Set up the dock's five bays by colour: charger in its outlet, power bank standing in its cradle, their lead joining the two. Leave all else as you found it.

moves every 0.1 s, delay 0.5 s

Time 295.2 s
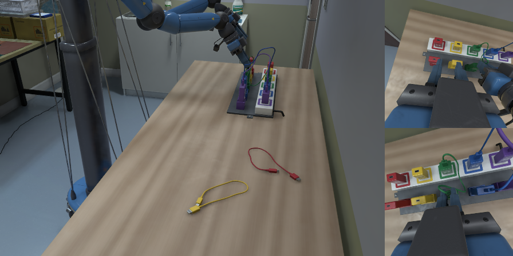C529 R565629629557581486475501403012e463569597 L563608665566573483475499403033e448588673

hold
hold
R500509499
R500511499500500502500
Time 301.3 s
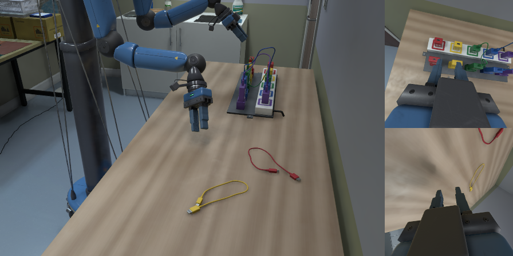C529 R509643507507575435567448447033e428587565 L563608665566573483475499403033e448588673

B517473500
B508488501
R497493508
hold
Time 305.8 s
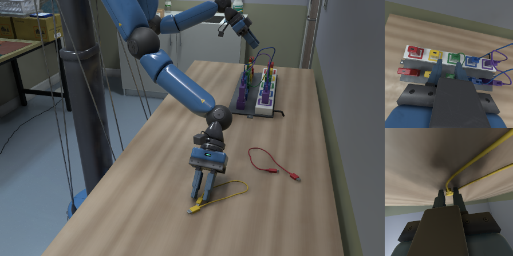C529 R508657434476571433594500466023e466573512 L573608637566573483475499403033e457588646

hold
hold
hold
R500497500 L496501496
R500493501501500499500 L491502492500501501500
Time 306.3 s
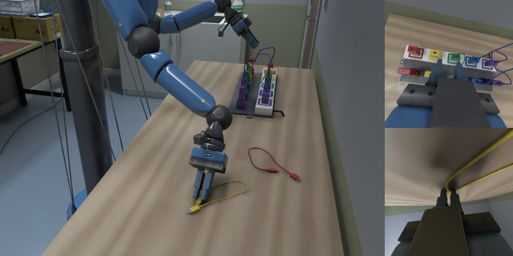C529 R508657435476571433594500466012e466572512 L573608637566573483475499403033e457588646

R500488505502502498500 L484503485
R500484511503504496500 L477505479501502501500
R501479519505506492500 L471506473501503502500
R502475528507508490500 L468507470501503502500
R503474536509509489500 L468509468501503502500
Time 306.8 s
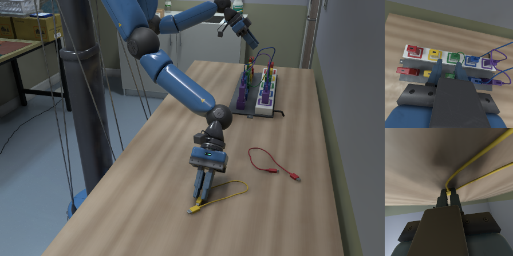C529 R508655435477571434594499466012e464574513 L571609635566573482475499403033e455588645

R503475541509509488500 L468510467501503502500
R504476543509509488500 L469510467501503503500
R504476545510509489500 L470510466500503503500
R504476546510508489500 L471511466500503502500
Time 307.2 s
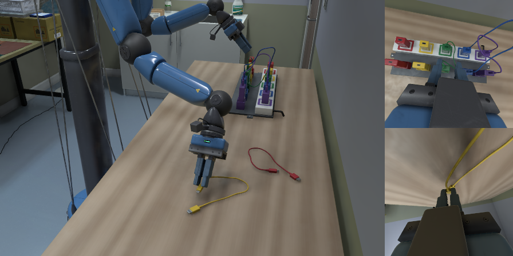C529 R508648441479577440591493459012e458578517 L561611625564575481472500404033e448588645

R504477547509508489500 L471511466501503502500
R504477547509508489500 L471511466501504502500
R505476547509508489500 L472511466500504502500
R505476547509508490500 L474510469500503502500
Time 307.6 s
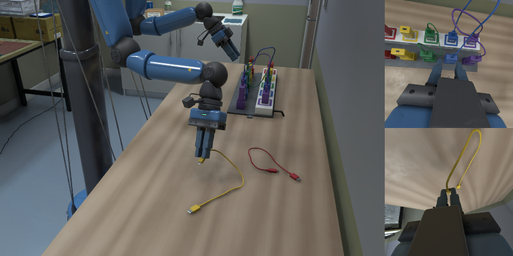C529 R510635462488589456582483445012e447584527 L545616609560578480468500405033e438587650

R505476547509507490500 L478509474500502502500
R506476546509507489500 L485506482500502501500
R506476546509507489500 L491503489
R506476547509507490500 L495501494500501501500
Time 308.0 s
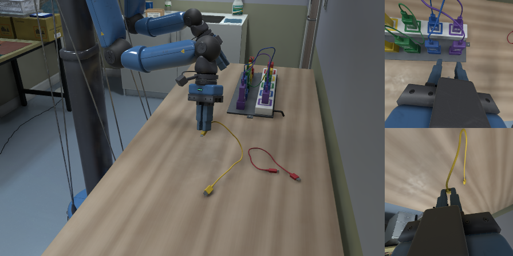C529 R511625483500595469571478433012e440586533 L533621593557579478463501407033e437587654

R506476547509507490500
R507476547509507490500
R507475547509507489500
R507474546510507489500
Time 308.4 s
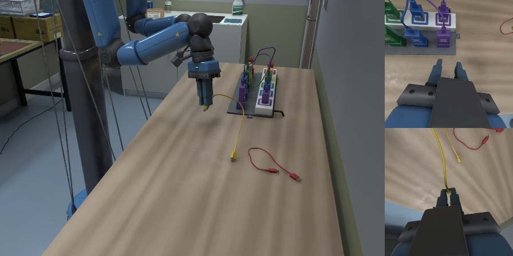C529 R513615501511597479561477425012e437587536 L526624585555580477461501408033e438587656

R508475546510507490500
R509475546510507490500 L500500500
R509474546509507490500
R509474546509506489500
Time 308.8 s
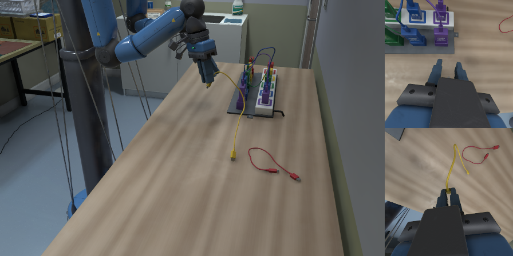C529 R516603524527596491548479415012e433588539 L525624584554581477460500408033e439587656

R510474546510506489500
R510473546510507490500
R510473545510506490500
R509476540509505491500
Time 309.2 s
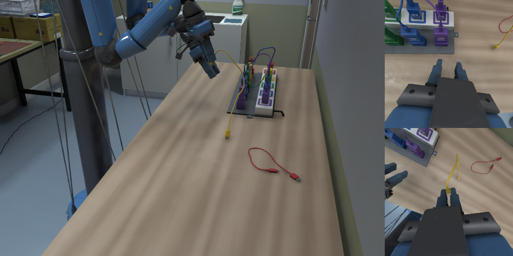C529 R519591544541591501536485408012e433588541 L525624584554581477460500408033e439587656

R508480534508505492500
R506486524505503494500
R504491515503502496500
R502495507
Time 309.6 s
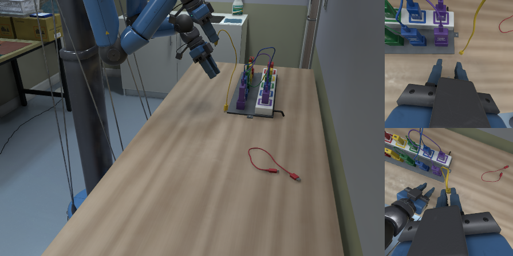C529 R522581562553584508527492404012e435587543 L525624584554581477460500408033e439587656

hold
hold
hold
hold
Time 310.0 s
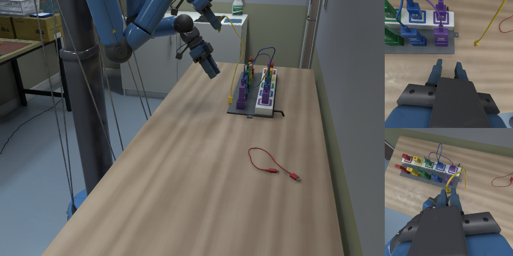C529 R525573576563577512520500402012e439587547 L525624584554581477460500408033e439587656

hold
R500500499
hold
hold
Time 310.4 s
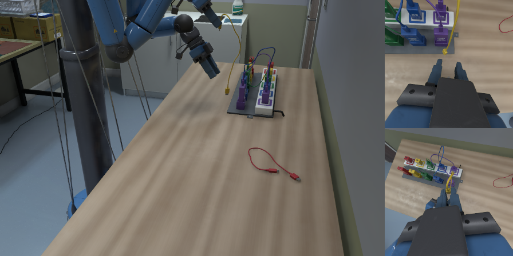C529 R526572576563577512520500402012e439587547 L525624584554581477460500408033e439587656

hold
hold
B500503500
B498509500
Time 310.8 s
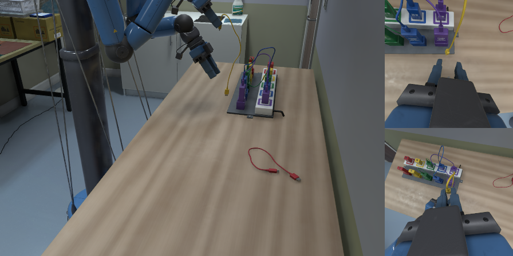C529 R526573576563577512520500402012e439587547 L525624584554581477460500408033e439587656

B496518500
B493525500
B492532500
B491537500
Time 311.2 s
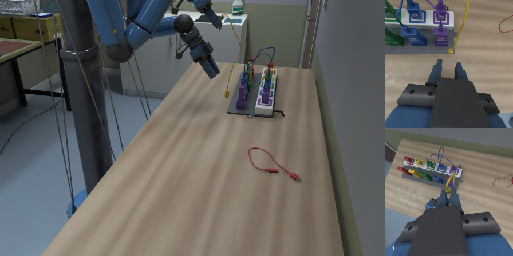C529 R526573576563577513520500402012e439587548 L525624584554581477460500408033e439587656

B490542500
B489544500
B489546500
B489547500
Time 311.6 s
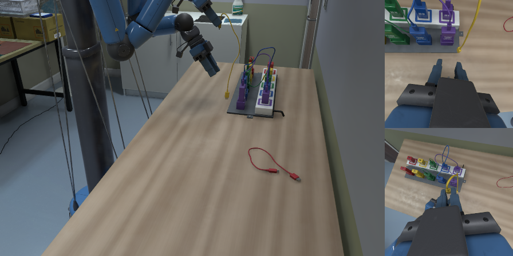C529 R526573586563577513520500402012e439587558 L525624595554581477460501408033e439587666

B489546499
B489544500
B489541500
B491537500
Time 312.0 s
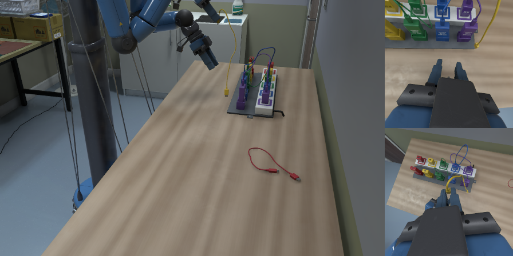C529 R526573607563577512520500402012e439587578 L525624615554581477460500408033e439587687

B492532500
L500500498 B494525500
B495518500
B497511500
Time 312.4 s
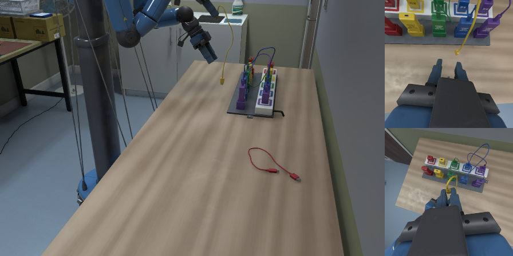C529 R525573628563577512520500402012e439587599 L525624636554581477460500408033e439587707

hold
hold
B500500500
hold
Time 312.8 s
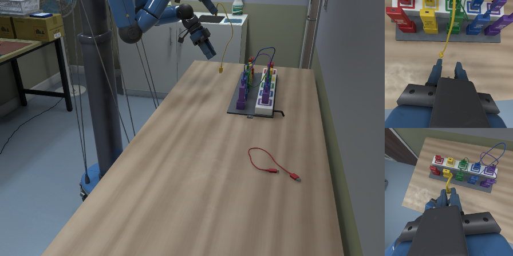C529 R525573641563577512519499402012e439587611 L525624649554581476460500408033e439587719

hold
hold
hold
hold
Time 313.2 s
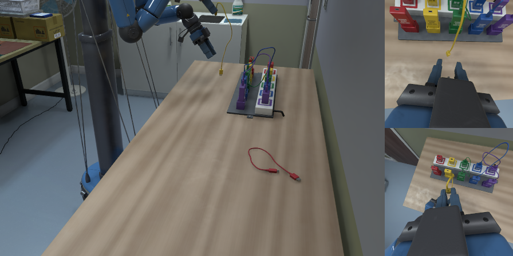C529 R525573640563577512520500402012e439587612 L525624649554581477460500408033e438587720

L500500499500500500506
hold
R500500500
hold
